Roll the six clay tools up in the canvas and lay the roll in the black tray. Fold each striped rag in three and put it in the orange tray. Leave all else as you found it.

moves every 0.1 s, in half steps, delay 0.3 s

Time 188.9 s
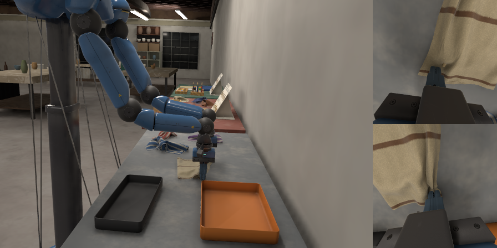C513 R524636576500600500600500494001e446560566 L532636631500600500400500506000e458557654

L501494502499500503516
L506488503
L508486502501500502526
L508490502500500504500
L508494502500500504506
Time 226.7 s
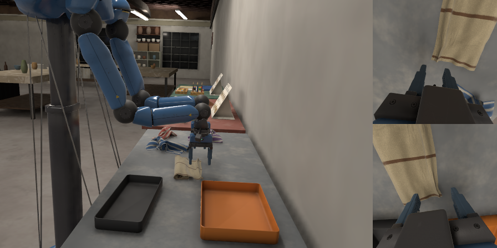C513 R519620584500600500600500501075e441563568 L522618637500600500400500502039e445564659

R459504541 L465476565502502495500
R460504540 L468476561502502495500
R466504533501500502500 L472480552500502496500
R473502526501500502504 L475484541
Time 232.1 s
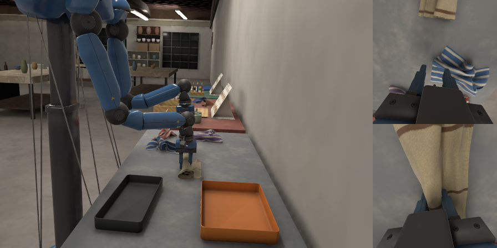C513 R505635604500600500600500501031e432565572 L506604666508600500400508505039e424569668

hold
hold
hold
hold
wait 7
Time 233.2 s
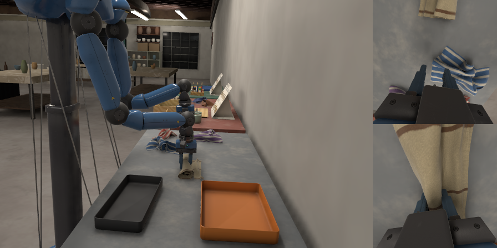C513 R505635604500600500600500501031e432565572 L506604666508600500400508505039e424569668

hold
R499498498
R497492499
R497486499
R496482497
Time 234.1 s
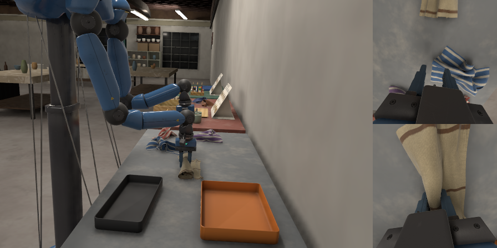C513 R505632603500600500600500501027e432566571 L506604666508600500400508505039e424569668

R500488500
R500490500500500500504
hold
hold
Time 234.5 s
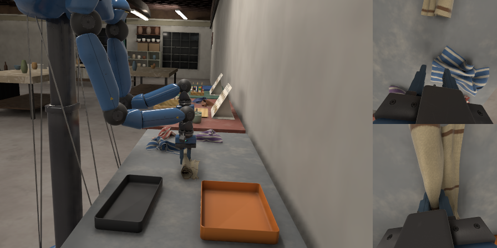C513 R504629603500600500600500501020e431566571 L506604666508600500400508505039e424569668

hold
hold
hold
hold
hold
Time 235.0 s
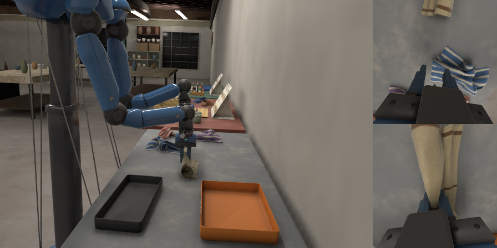C513 R504628603500600500600500501020e431566571 L506604666508600500400508505039e424569668

hold
R497494499
R496490497
R495484496
R495478496
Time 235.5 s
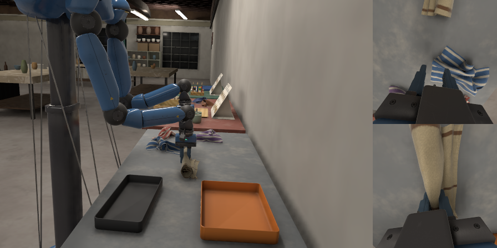C513 R504628603500600500600500501020e431566571 L506604666508600500400508505039e424569668

R494478497
R494478497
R496480497
R496484497
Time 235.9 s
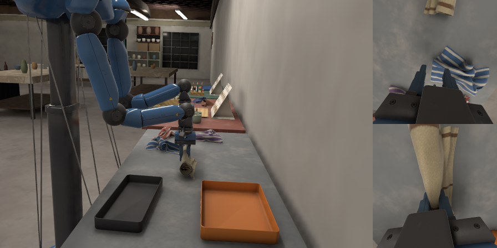C513 R504624602500600500600500501020e430566570 L506604666508600500400508505039e424569668

R497488499
R497492499
hold
hold
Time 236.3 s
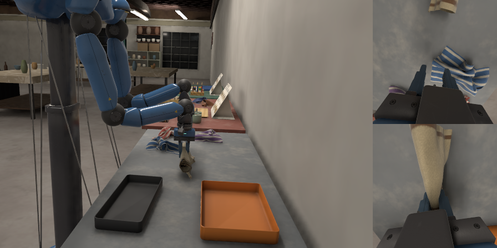C513 R503620602500600500600500501020e429566570 L506604666508600500400508505039e424569668

R500498500
hold
hold
hold
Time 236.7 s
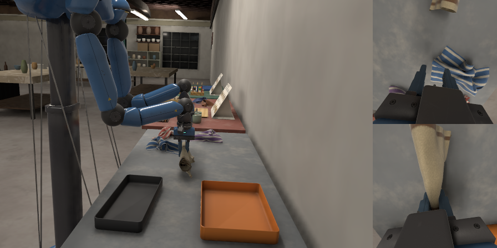C513 R502619602500600500600500501020e429566570 L506604666508600500400508505039e424569668

hold
hold
hold
hold
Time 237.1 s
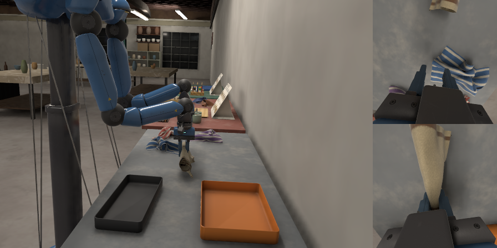C513 R502619602500600500600500501020e429566570 L506604666508600500400508505039e424569668

hold
hold
hold
hold
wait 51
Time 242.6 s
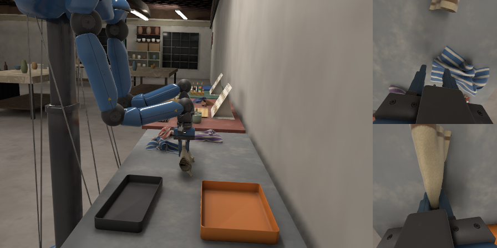C513 R502619602500600500600500501020e429566570 L506604666508600500400508505039e424569668

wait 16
R494492494
R488486486
R481478478
R475472471500502500500
R469468460
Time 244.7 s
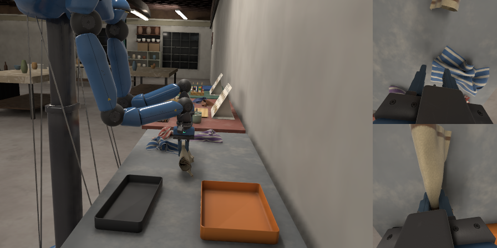C513 R502618601500600500600500501020e429567570 L506604666508600500400508505039e424569668

R464468451498502501500
R459474443499504503500
R458484436
R460492431498502501500
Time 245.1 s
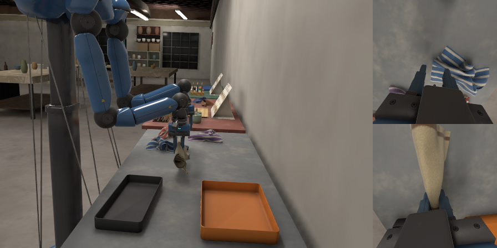C513 R496612593500600500600500500020e423568566 L506604666508600500400508505039e424569668

R461498430498504501500
R461500430499504503500
R461500430499504503500
R460500428
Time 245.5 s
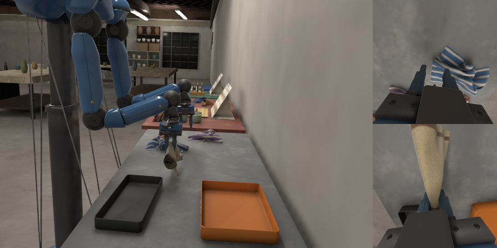C513 R487609579499600500600501498020e413569562 L506604666508600500400508505039e424569668

R460498428498504501500
R461498430
R461500430499504503500
R461500430
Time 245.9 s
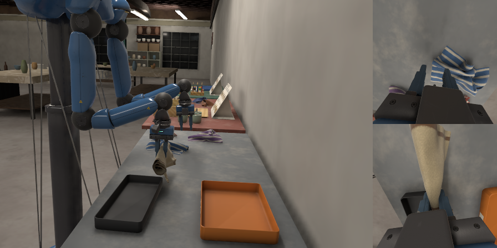C513 R478609563498600500600502495020e402569560 L506604666508600500400508505039e424569668

R461500430498504501500
R461500430498504501500
R463502429499502503500
R463502429500502504500
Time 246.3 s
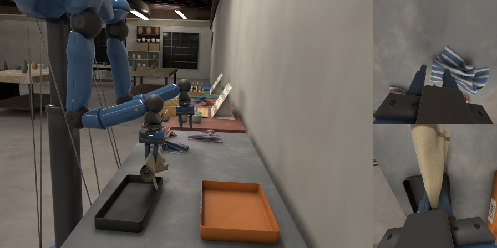C513 R469609547497600501600503492020e396569563 L506604666508600500400508505039e424569668

R465504428498502505500
R467504427498502505500
R465506428
R469510435499502503500
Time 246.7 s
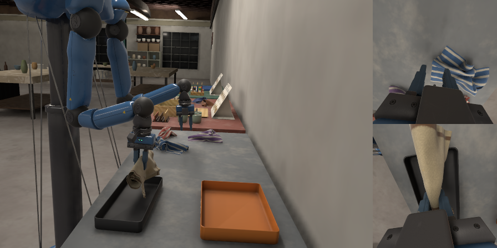C513 R461610531495600501599505490020e394568567 L506604666508600500400508505039e424569668

R474516448499502503500
R481524465499500503500
R488530482
R493526492498500501500
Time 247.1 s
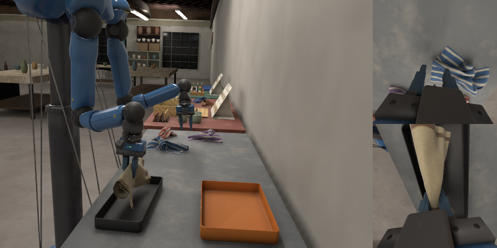C513 R454612516493600502599508488020e399569568 L506604666508600500400508505039e424569668

R495520498
hold
hold
hold
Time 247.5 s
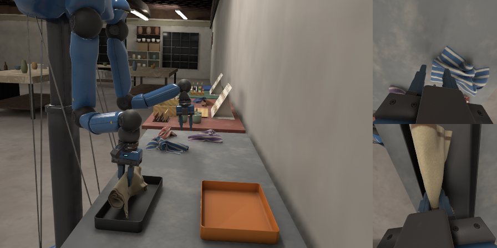C513 R451618512491600501599509489020e400569568 L506604666508600500400508505039e424569668

hold
hold
hold
R500500500
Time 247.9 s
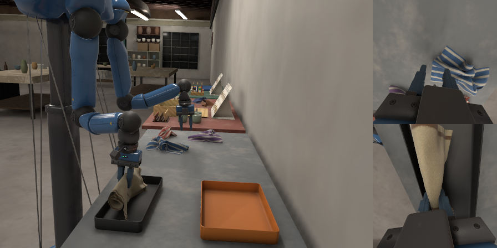C513 R451619513491600501599509489020e400569568 L506604666508600500400508505039e424569668

hold
hold
hold
hold
hold
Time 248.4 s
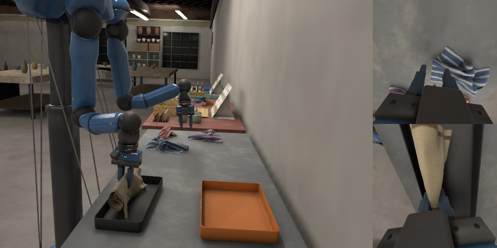C513 R451619513491600501599509489020e400569568 L506604666508600500400508505039e424569668

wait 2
R504502500
R511504499499500498500
R517508498
R521512497500500496500
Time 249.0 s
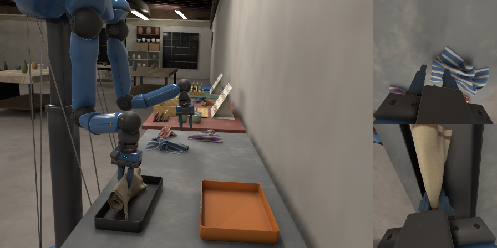C513 R451619513491600501599509488020e400569568 L506604666508600500400508505039e424569668

R523512496
R526512497499500494500
R526512497499500494500
R526514497501500493500
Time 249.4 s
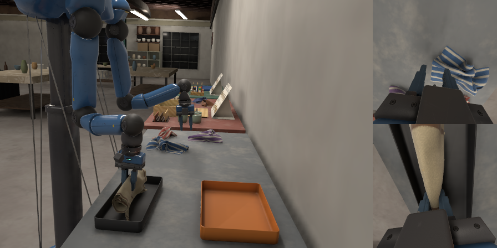C513 R455622512494600501599506489020e401569567 L506604666508600500400508505039e424569668

R526514497500500491500
R524514498498500492500
R524516498499500489500
R521518497499500487500
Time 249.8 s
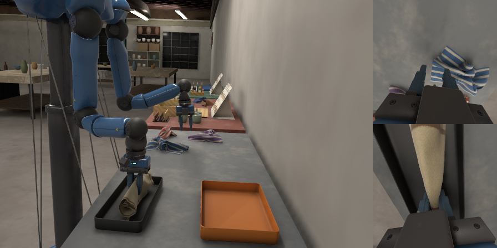C513 R461625511498600501599502489020e402569565 L506604666508600500400508505039e424569668

R514516497498500485500
R508514498498500483500
R502510499497502486500
R496508502499502489500
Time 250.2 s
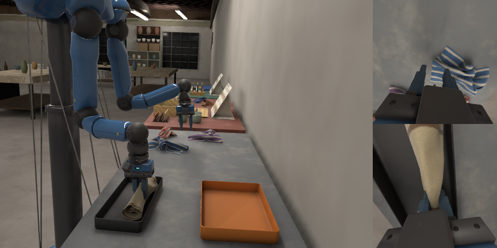C513 R466629511507600500599493489020e403569565 L506604666508600500400508505039e424569668

R494510501500500491500
hold
R496510502500500500500
R496512502500500500500
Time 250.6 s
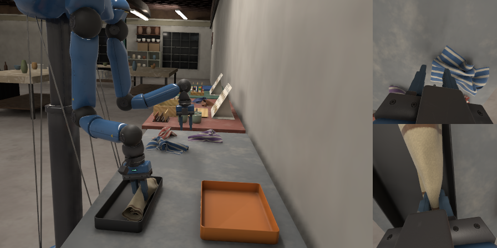C513 R466630510518598498598482488020e400569568 L505604666508600500400508505039e424569668

hold
R496510502
hold
R496510502502500504510
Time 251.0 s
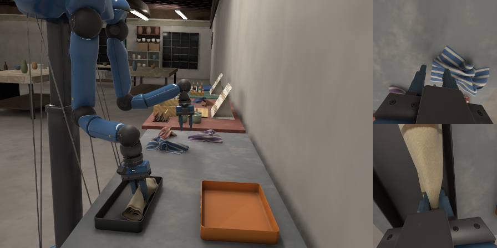C513 R466630510520598497597480489020e399569569 L505604666508600500400508505039e424569668

R492508502501500506500
R488504502503500510500
R486502503503500510500
R488496500500500509509
R489496501499500507500
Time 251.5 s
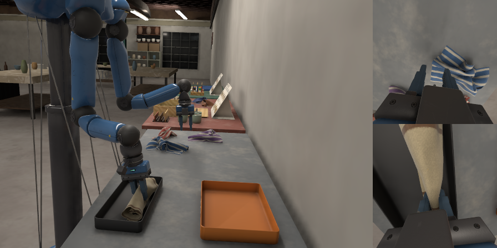C513 R466630511519598497598481489020e399569569 L505604666508600500400508505039e424569668

R492496502501500506509
R492496502501500506500
R492492502501500506508
R494480501501500506500
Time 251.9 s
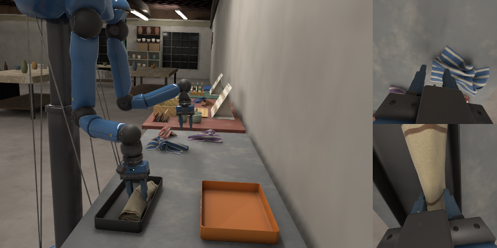C513 R463630511512599498599487488039e399569569 L506604666508600500400508505039e424569668

R496464500500500509503
R500450504501500511500
R509446511501500511496
R520456528501498506500
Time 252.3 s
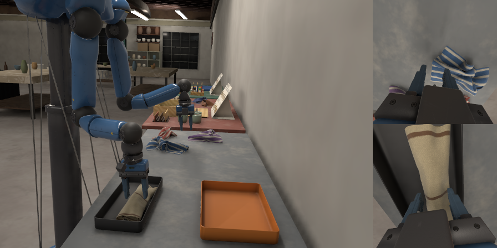C513 R461628511508600499599492488056e400569568 L506604666508600500400508505039e424569668

R531470544501498502492
R535478551501498497500
R535478551501498497496
R533478552501498497500
